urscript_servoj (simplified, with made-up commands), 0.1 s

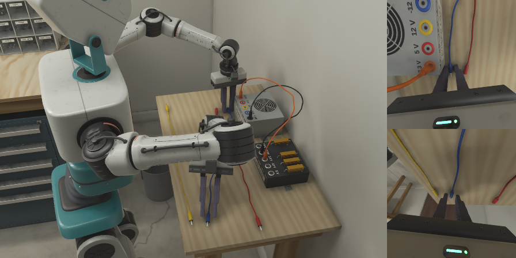R joints 108 30 -128 117 -77 96 15, 301 -284 25, -29 -57 -77, 89 -45 0, 24. L joints 97 25 -111 69 -75 74 -53, 571 169 14, 0 -5 -100, -100 5 0, 20. Torso joints 388. Base. Camera 20 -934 954, 26 71 -65, 94 -35 -1
right: servoj([1.8799, 0.5278, -2.2388, 2.0399, -1.3462, 1.6722, 0.2599])
right: rq_move(206)
left: servoj([1.6994, 0.4449, -1.9451, 1.2031, -1.3016, 1.2837, -0.9236])
left: rq_move(215)
set_torso([0.388])
set_base([0.000, 0.000, 0.0000])

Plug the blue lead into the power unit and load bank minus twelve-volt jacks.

right: servoj([1.8666, 0.5243, -2.2445, 2.0346, -1.3579, 1.6624, 0.2629])
left: servoj([1.7046, 0.4538, -1.9501, 1.2364, -1.3076, 1.2741, -0.8655])
set_base([0.000, 0.000, 0.0001])
